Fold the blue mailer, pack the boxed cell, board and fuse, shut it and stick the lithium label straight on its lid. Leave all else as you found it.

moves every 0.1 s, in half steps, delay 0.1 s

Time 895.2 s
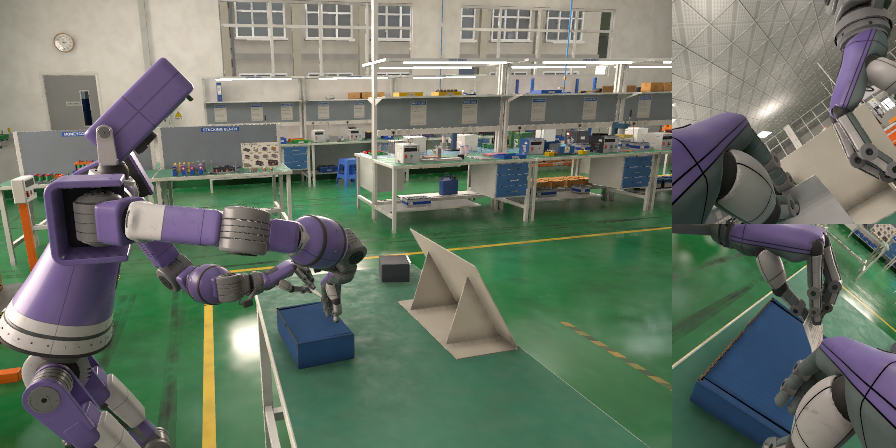C514 R496633549504599490466510593031t515524624i521570625m504570625r487570622e455559485 L480625577577557528446582480000t515461624i521450626m504449625r488452621e374624610

L501528496500498500500
L494528494
L480528491
L472528490
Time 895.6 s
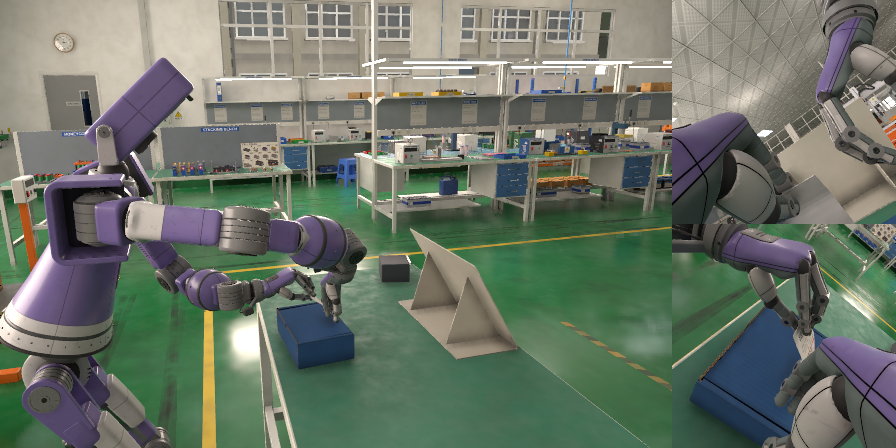C514 R496633549504599490466511593031t515524624i521570625m504570625r487570622e455559485 L480630576577557529447582480000t515461624i521450626m504449625r488452621e373625609

L474530491
L475534491e485504501
L479534493
L483536494
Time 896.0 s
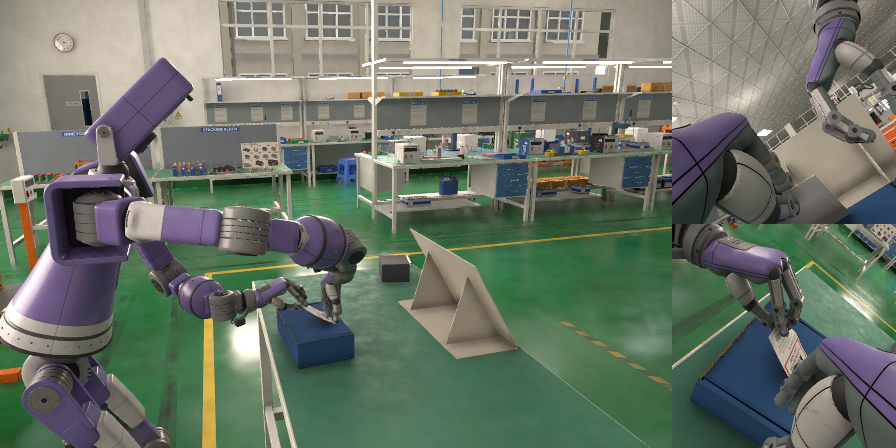C514 R496633549504599490466510593031t515524624i521570625m504570625r487570622e455559485 L473637574577557529446582480000t515461624i521450626m504449625r488452621e369627608

L483540494
L489532496
L492526497
L498514499t500497499i500501499m500501499
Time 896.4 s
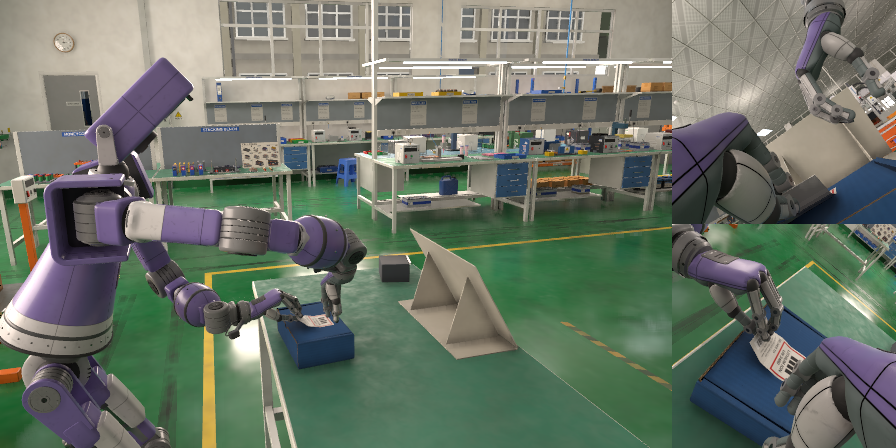C514 R496633549504599490466510593031t515524624i521570625m504570625r487570622e455559485 L470644573577557529446582480000t515461624i521450626m504449625r488452621e366628607

Lt500501500i500499500m500499500
L504496501r500499500
L504494501t500501500i500497501m500498500r500498500
L504494501t500501500i500496501m500497500r500497500
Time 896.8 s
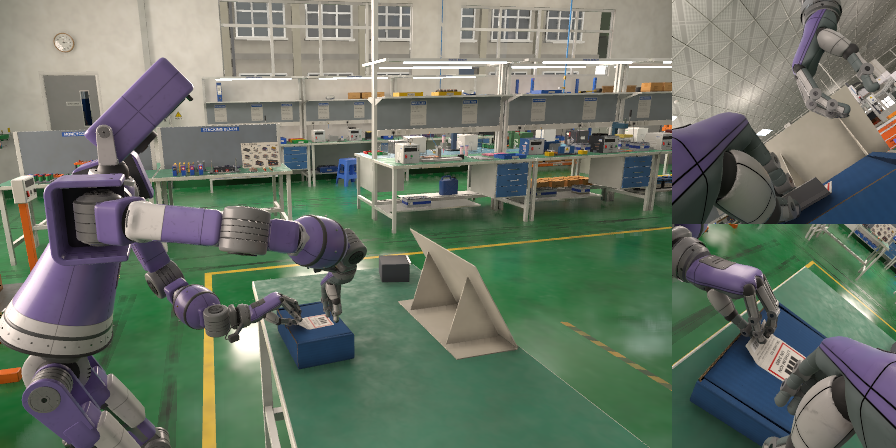C514 R496633549504599490466510593031t515524624i521570625m504570625r487570622e455559485 L470647573577557529446582480000t515463624i521451625m504448625r488451621e366628607

L504496501t500503500i500491502m500496500r500496500
L504496501t500509500i500491500m500491501r500492500
Lt500510500i500488501r500491500
Lt500508499i501489500r500491501
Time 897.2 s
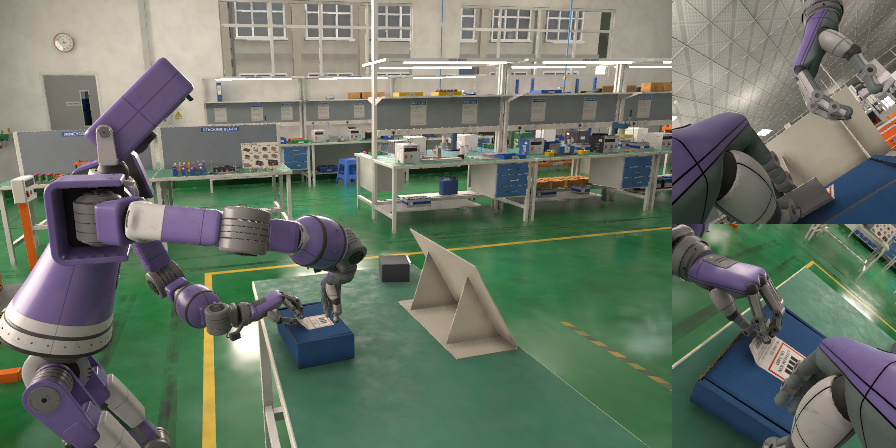C514 R496633549504599490466510593031t515524624i521570625m504570625r487570622e455559485 L471646573577557529446582480008t515467625i520445627m504443625r488446621e367628607

Lt500505499i500495499m500498500
Li500499499
hold
Lt500499500
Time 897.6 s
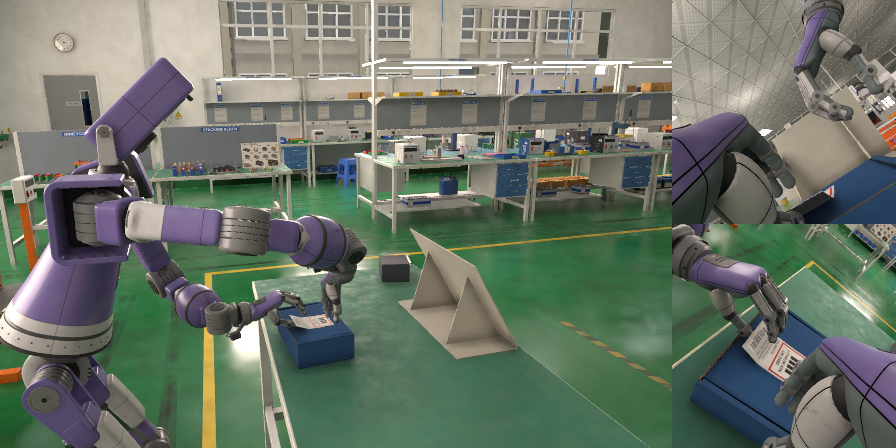C514 R496633549504599490466510593031t515524624i521570625m504570625r487570622e455559485 L471645573577557529446582480023t515475624i521437626m504438625r488437622e367628607

hold
Lt501498501
Lt501498501
Lt501497501
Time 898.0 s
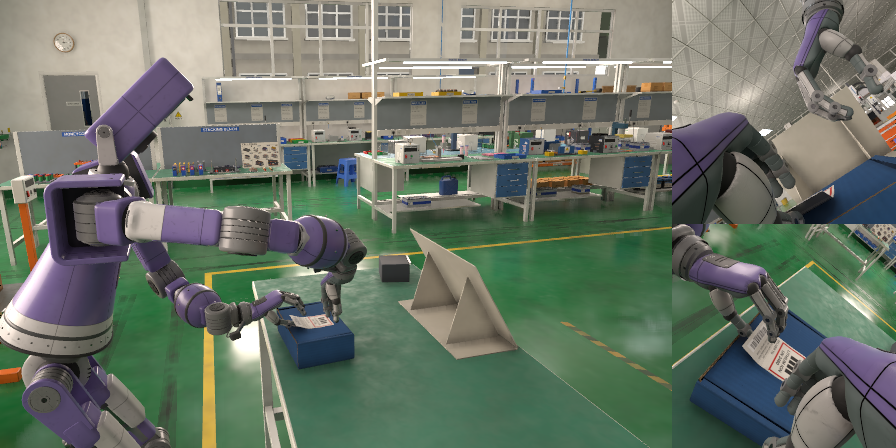C514 R496633549504599490466510593031t515524624i521570625m504570625r487570622e455559485 L471645573577557529446582480022t515474624i521437625m504438625r488437622e367628607

hold
hold
R489506526 Lt500499500
R476514551 Lt500499500
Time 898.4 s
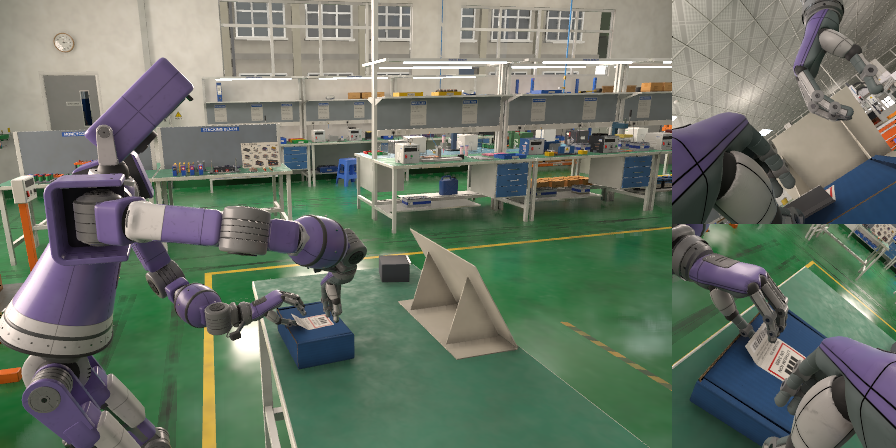C514 R496633549504599490466511593031t515524624i521570625m504570625r487570622e455559485 L471645573577557529446582480019t515472625i521437625m504438625r488437622e367628607

R472518562
R474516563e503504539
R473516560e504502542
R473520558e503506541
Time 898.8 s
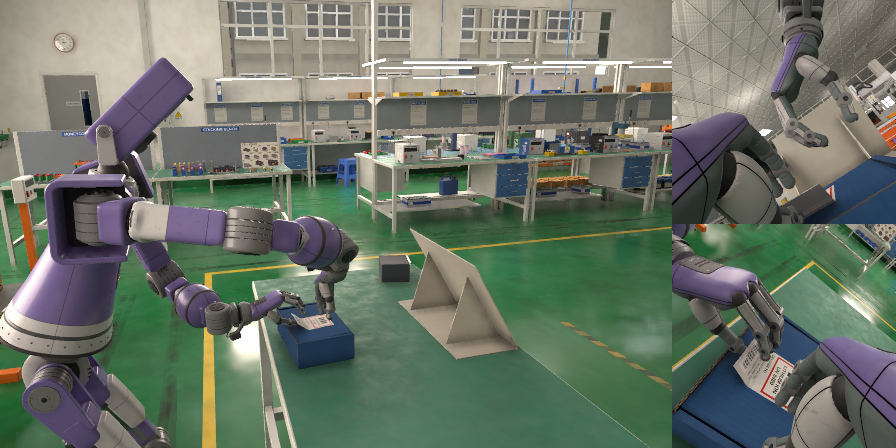C514 R490637561504599490466511593031t515524624i521570625m504570625r487570622e456561492 L471645573577557529446582480018t515471625i521437625m504438625r488437622e367628607

R475532553
R479542541 Lt500500499
R488540523 Lt500501499
R495532507
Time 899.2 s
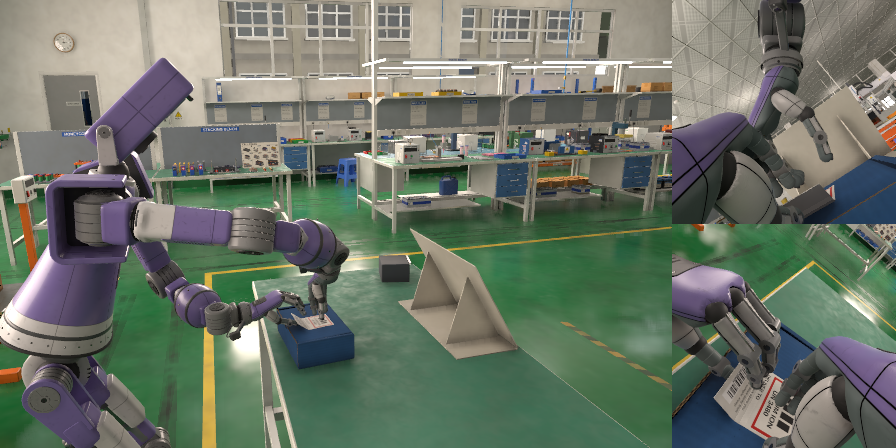C514 R485643572504599490466511593031t515524624i521570625m504570625r487570622e456564501 L471645573577557529446582480018t515471624i521437625m504438625r488437622e367628607

R500526500
R500522500
R501516498
L499500497t500504500i500496500m500496500r500496500
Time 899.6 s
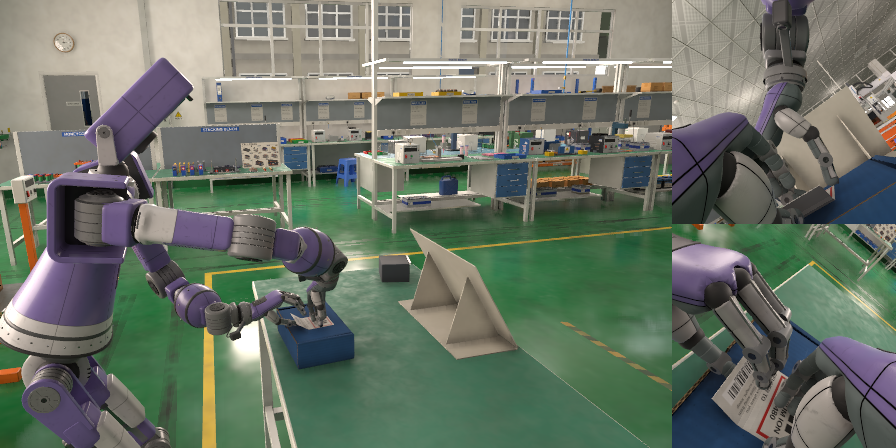C514 R484648574503600491466510593029t515524624i521568625m504569625r487570622e455568503 L471645573577557529446582480020t515472624i521437625m504438625r488437622e367628607

Ri500504501 L489500494
Rm500502501 L480498491t500504500
Ri500506502 L470498488
R502514494m500503501 L467496486
